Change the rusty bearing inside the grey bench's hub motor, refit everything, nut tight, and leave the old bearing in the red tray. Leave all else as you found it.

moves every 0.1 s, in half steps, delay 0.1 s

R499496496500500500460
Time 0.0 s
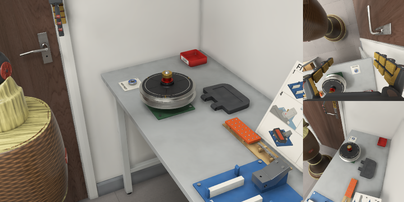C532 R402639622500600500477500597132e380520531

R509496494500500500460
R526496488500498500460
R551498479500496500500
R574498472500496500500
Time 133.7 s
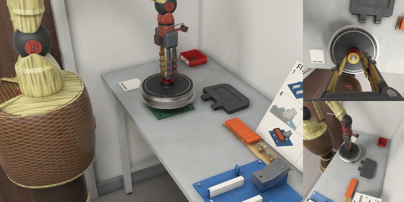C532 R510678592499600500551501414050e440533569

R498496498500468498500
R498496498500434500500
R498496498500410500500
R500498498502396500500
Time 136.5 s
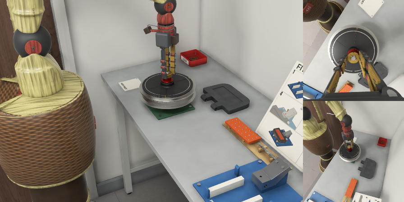C532 R510678592500600500550500586040e440533569

R498498500498596500500
R498498500500596500500
R500498500500596500500
R500498498500592500500
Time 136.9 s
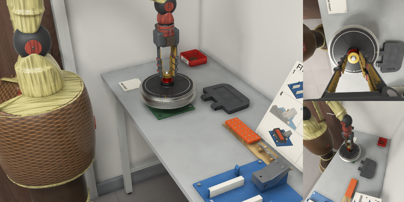C532 R510678592500600499595501532040e440533569

R500498498500580500500
R500498498500564500500
R500496500502538498500
hold
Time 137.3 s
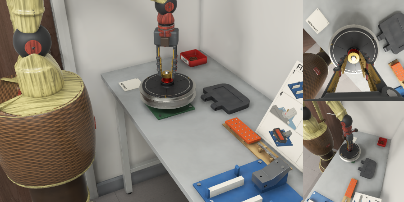C532 R509678592499600500598501480040e441533569

hold
R500496498500524500500
R500496498500546500500
R500496498500552500500
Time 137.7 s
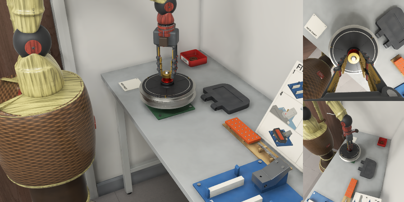C532 R510678592499600500594501467040e440533569

R499496496500548498500
R497496497500532498500
hold
hold
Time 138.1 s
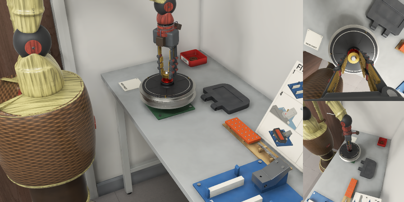C532 R509678592500600500582500443040e440533569

R502498500500500500515
hold
hold
hold
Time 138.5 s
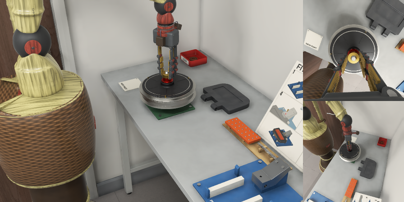C532 R509678592500600500582500442040e440533569

hold
R500498498
hold
hold
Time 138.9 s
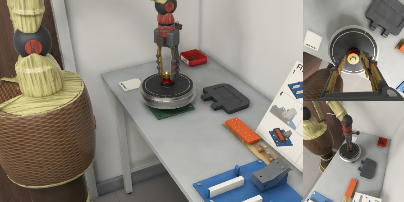C532 R510678592500600500582500442055e441533569

R497492497502500500540
R497478497502500500540
R498458498500500500540
R500432498500500500540
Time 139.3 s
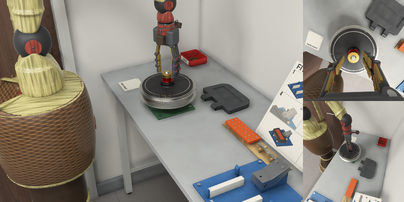C532 R510675592500600500582500442069e439532568

R497414497500500500540
R486404493500500500537
R471408490
R452426484
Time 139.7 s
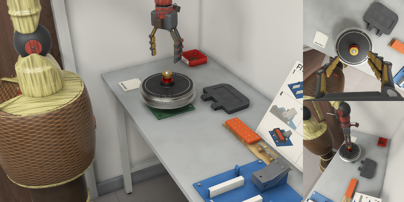C532 R508657591501600500582500442104e429526565

R436450479
R445472481
R465488487
R484496493
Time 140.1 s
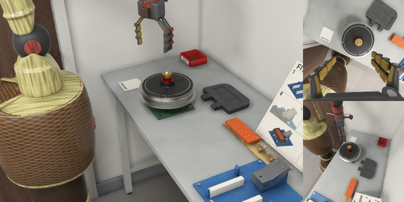C532 R496648588501600500582499442119e414520560

hold
hold
R497498497
hold
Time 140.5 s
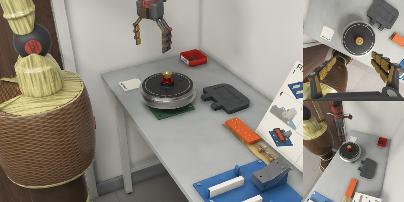C532 R496648588500600500582500442119e413520560

hold
R497496497
R497496497
hold
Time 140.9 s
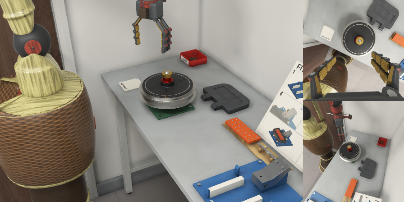C532 R495648587500600500582500442119e412520560

hold
hold
hold
hold
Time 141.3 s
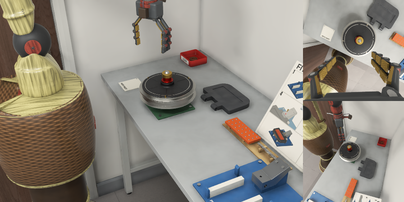C532 R495648587500600500582500442119e412520560

hold
hold
hold
hold
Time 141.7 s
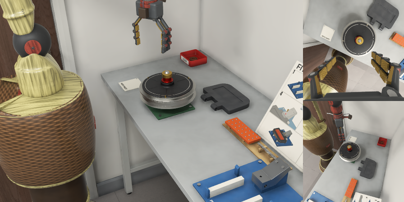C532 R495648587500600500582500442119e412520560

done
